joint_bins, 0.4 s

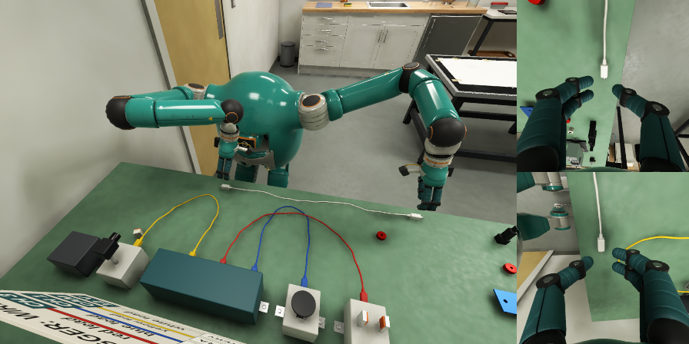R joints 131 42 -74 126 109 -96 108, 322 -32 937, 7 -17 -98, 100 7 6, 27, tips 0 -23 145, 12 21 147, -12 21 147. L joints 106 137 -84 112 99 -82 0, 309 597 934, 5 17 -98, -100 2 -5, 26, tips 0 22 145, 12 -21 146, -12 -21 147. Torso joints 373. Base. Camera 874 247 1499, -70 -21 -68, -25 97 -3

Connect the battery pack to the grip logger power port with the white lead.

122 127 123 133 119 132 131 54 128 128 128 128 128 128 128 128 128 125 128 120 134 125 139 132 53 128 128 128 128 128 128 128 128 128 128 128 128 128
